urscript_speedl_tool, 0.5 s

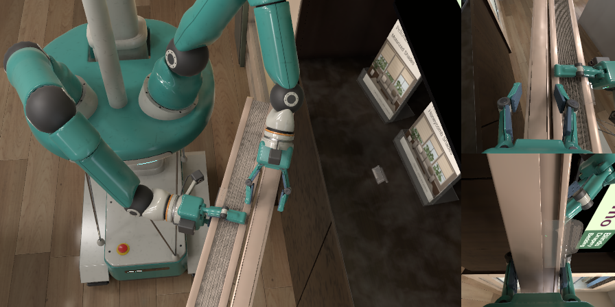R 43 1048 520, 97 1 -23, 1 -100 1, 43. L 100 1010 555, -17 71 -69, -97 0 24, 60. Camera 2004, 2 83 56, 100 -2 0

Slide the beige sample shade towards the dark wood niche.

speedl(in_tool([0.000, 0.000, 0.000, 0.00, 0.00, 0.00]), a=5) # right
rq_move(165) # right
speedl(in_tool([-0.001, -0.001, 0.001, 0.00, -0.01, 0.00]), a=5) # left
rq_move(202) # left
